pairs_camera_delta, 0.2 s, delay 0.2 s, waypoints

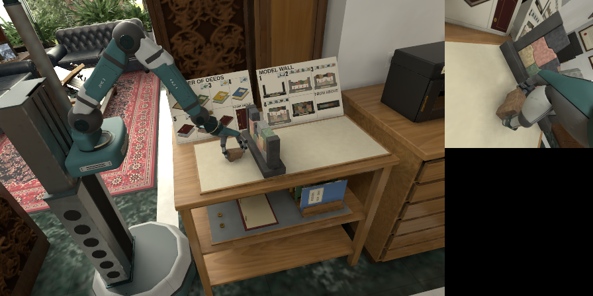R 53 18 1135, 22 90 38, 89 -34 30, 68, tips 16 8 125, 23 96 127, 6 87 126. Base. Camera 733, -11 -80 -59

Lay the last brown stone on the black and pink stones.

position x=-2 y=+1 z=+3 rotation rx=-12.4 ry=-6.0 rz=-13.8 grip=-15 thumb thumb_x=-1 thumb_y=+3 thumb_z=+0 index index_x=+0 index_y=+3 index_z=-1 middle middle_x=+0 middle_y=-4 middle_z=-1
